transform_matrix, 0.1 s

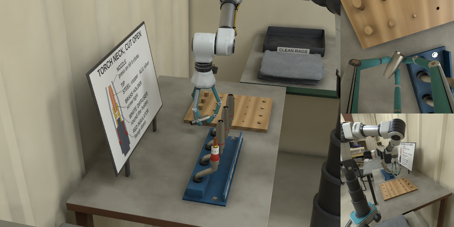R 398 -311 57, 0 0 -100, -23 97 0, 30, tips 0 -25 199, 16 10 199, -17 11 199. Base. Camera 831 1052 869, -20 -86 -48, -97 24 -2
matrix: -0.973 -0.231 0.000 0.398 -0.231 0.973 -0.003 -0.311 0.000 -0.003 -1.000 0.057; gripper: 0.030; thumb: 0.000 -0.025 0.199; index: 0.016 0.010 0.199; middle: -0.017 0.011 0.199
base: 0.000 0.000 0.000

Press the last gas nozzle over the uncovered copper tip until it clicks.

matrix: -0.947 0.320 -0.002 0.427 0.320 0.947 -0.002 -0.290 0.002 -0.003 -1.000 0.062; gripper: 0.015; thumb: 0.000 -0.017 0.197; index: 0.014 0.004 0.198; middle: -0.015 0.005 0.198
